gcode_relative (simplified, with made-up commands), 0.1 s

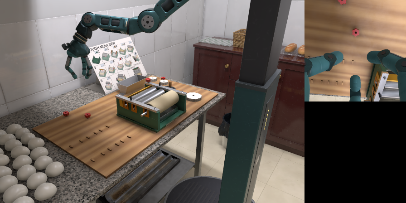R 591 272 244, -1 0 -100, -45 -89 0, 44, tips 0 -30 152, 26 15 152, -26 15 152. Base. Camera -318 969 644, 53 -72 -44, -81 -58 -1

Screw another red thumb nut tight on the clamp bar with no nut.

G91 G1 X0.1 Y0.2 Z-8.2 A0.0 B0.0 C0.0 S43.7
